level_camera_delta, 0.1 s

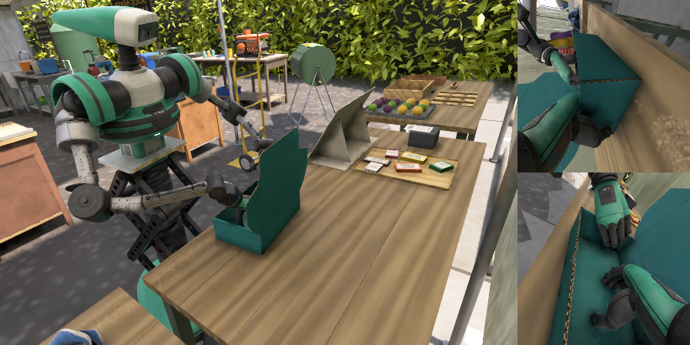R -74 600 789, 1 100 -1, 85 -1 52, 62, tips 15 9 125, 22 85 125, 3 87 126, -13 85 122, -28 89 109. L 40 585 912, 62 69 -37, 51 1 86, 7, tips 14 -37 123, 21 -60 124, 4 -59 125, -12 -59 121, -27 -60 109. Base. Camera 618, -4 46 89, 100 9 0

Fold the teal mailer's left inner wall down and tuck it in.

R498511500500499502498t498503500i499500500m501500501r500500500l500502499 L504517500500500499493t499494498i500501500m500503499r500499500l500501500 B500500500
